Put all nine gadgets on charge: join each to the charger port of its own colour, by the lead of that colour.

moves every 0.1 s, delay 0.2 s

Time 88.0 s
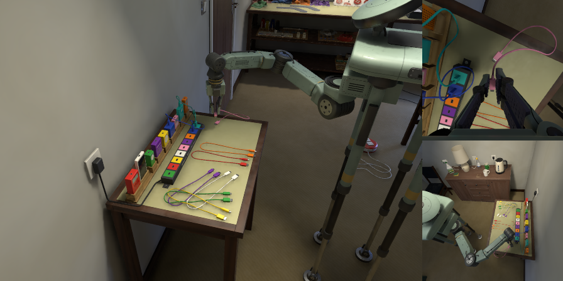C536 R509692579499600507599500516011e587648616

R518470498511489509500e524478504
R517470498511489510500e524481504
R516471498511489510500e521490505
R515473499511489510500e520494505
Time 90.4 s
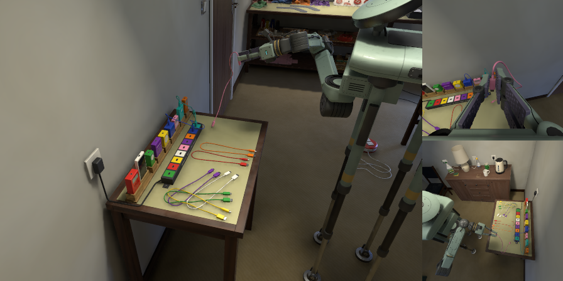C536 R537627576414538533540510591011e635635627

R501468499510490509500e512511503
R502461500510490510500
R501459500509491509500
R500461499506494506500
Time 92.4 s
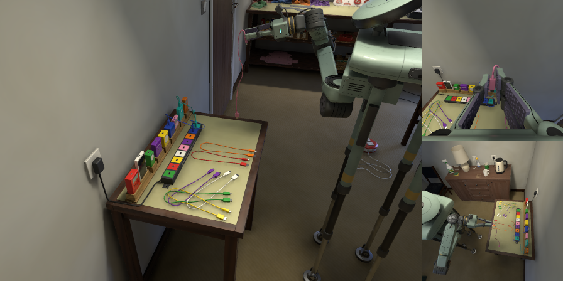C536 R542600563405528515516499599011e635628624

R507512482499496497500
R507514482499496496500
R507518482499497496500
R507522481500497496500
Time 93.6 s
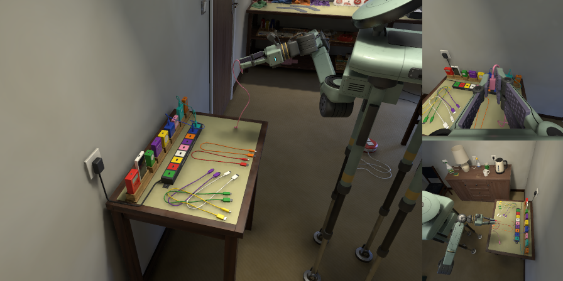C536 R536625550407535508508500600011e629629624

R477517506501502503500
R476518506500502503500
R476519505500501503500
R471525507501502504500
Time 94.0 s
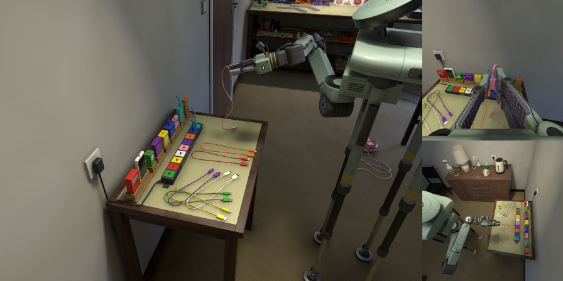C536 R526633552406532510510499599011e624631625

R467531508502503506500
R467534509502503506500
R469534509501503506500
R467533509501503506500
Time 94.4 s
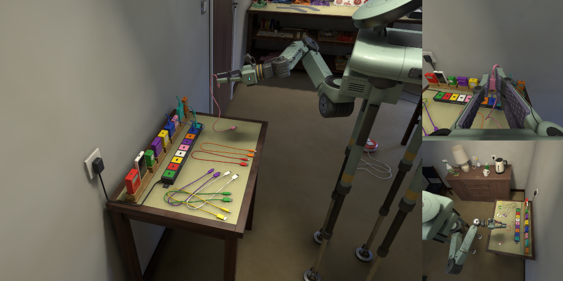C536 R513645555404525514513498599011e616635625

R463532509501503506500
R461532510501502506500
R460533510501502506500
R460533511501503505500
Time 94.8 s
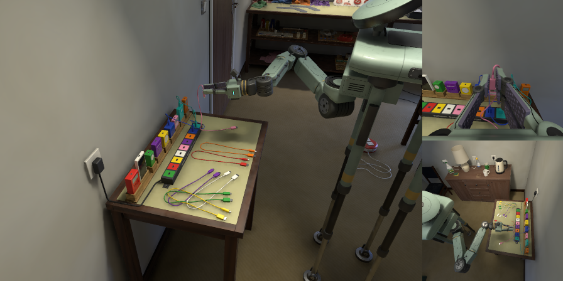C536 R497660558403516518518498598011e605645625

R460533511502503505500
R462532511502502505500
R464531511501502504500
R470526509500501503500
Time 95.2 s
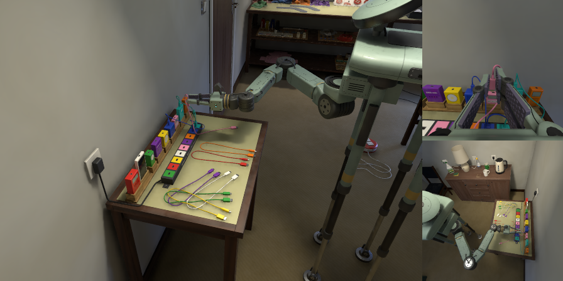C536 R480674562403508522522498598011e594658622

R475522508500501502500
R482516507
R487511504
R492506503
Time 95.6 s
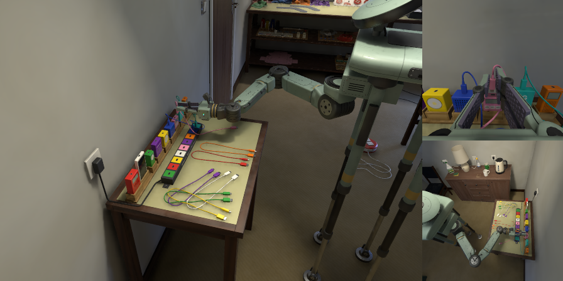C536 R467685566403504523523498597011e587669618

R495503502
R498502501
R499501500
hold
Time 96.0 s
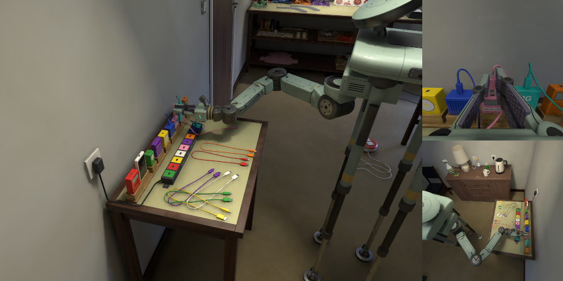C536 R464688567403504523523498597011e585671617

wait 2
R500503501
R499506501500500499500
R499507501
R500506500
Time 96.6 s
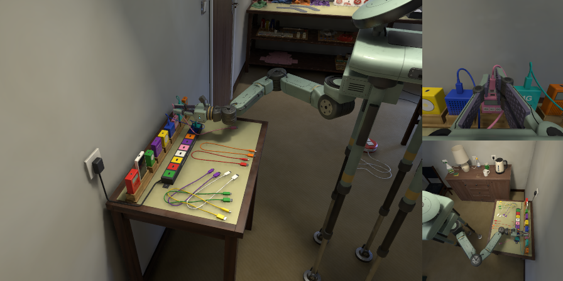C536 R464688567403504523523498597011e585671617

R500506500
R500507500
R500509500
R500511501
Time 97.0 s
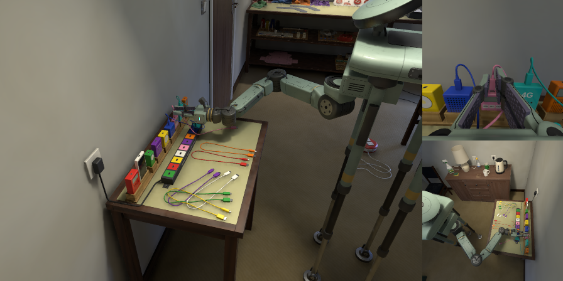C536 R464690567403504523523498597012e585673616

hold
hold
hold
R499508500
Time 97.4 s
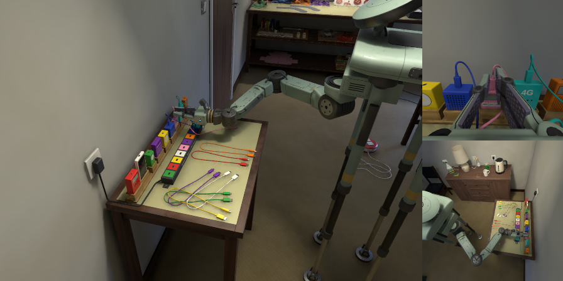C536 R464692567403503523523498597011e585674616

R499510500
R499512500
R499514500
R499515500
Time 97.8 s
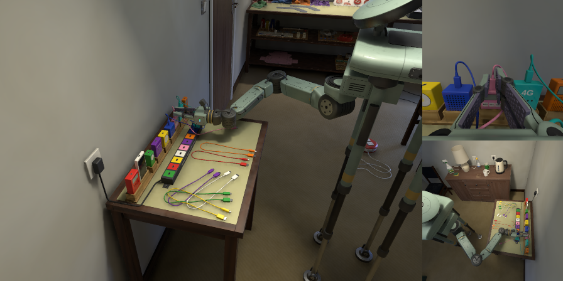C536 R464692567403502523523498597011e585675616

Re498498499
hold
hold
R499510501
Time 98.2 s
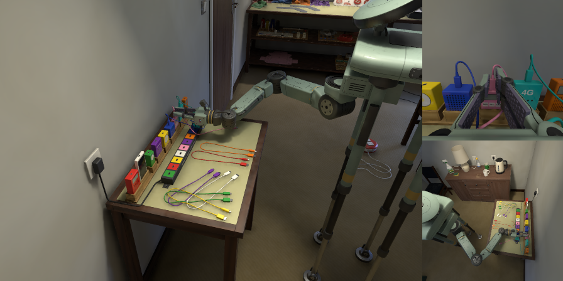C536 R464692567403501524524498597011e585675616

R500505501
R500500501
R500496500
R500496500
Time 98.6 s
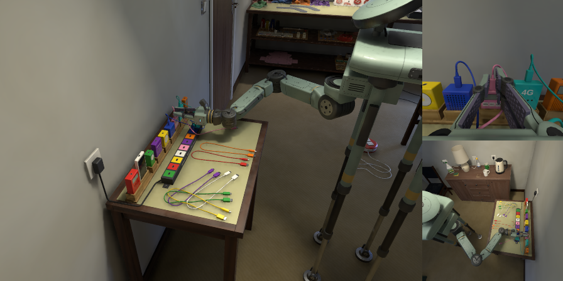C536 R464692567403503523523498597011e585674616

hold
R500499500
hold
hold
R500502500
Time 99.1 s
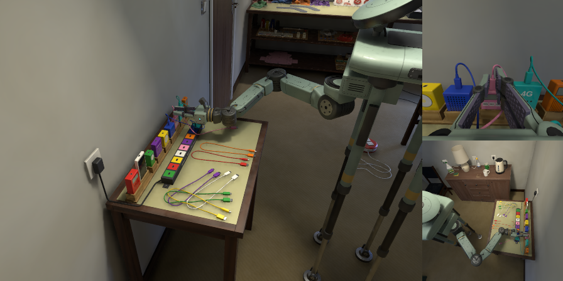C536 R464691567403505523523498597011e585672617

R500505500500500500510
hold
hold
hold
R502500500
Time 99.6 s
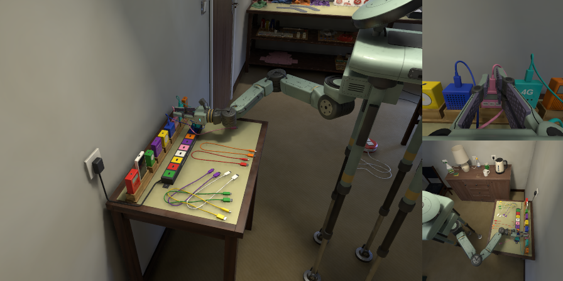C536 R464692567403505523523498597017e585673617

R512497497
R523492494500500499538
R531487492499501496500
R532486492498501492500
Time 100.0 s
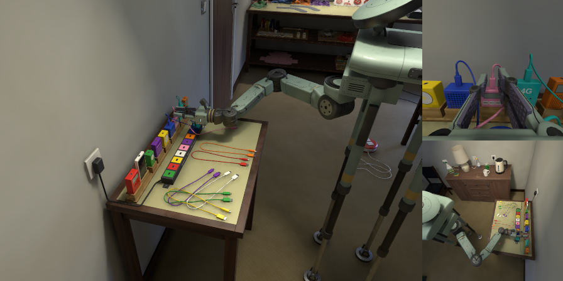C536 R466692567403505523523498597021e586672617

R528487492497500487500
R523488494495500484500
R520489495495501482500
R518490494495501481500
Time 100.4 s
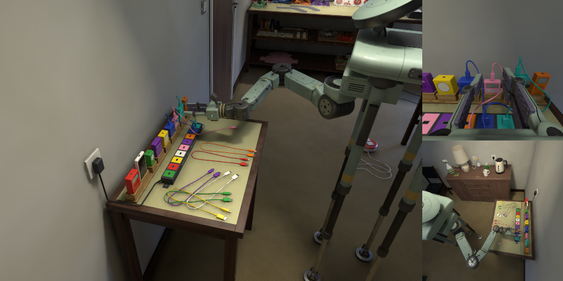C536 R479686563404517524524498597044e591664621

R518492494495500481500
R519493495495500482500
R519494495494501482500
R519496494494501481500
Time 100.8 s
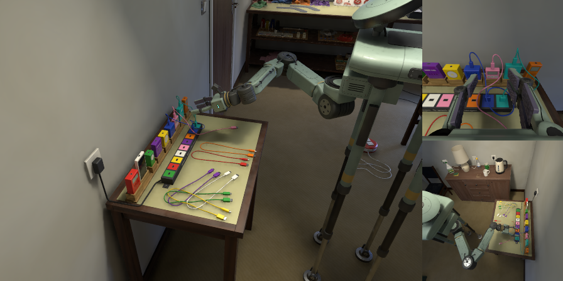C536 R488682561413544522524498597059e594651621

R519498494495500481500
R519499494495500482500
R519500493494500482500
R520501493495500481500
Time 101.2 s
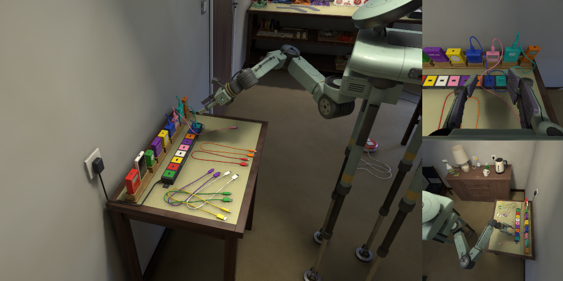C536 R497680559429568518524499597059e594643619

R520503493495501481500
R520503493495501482500e492494494
R520503494495500482500e492495494
R520503493495500481500e491499495
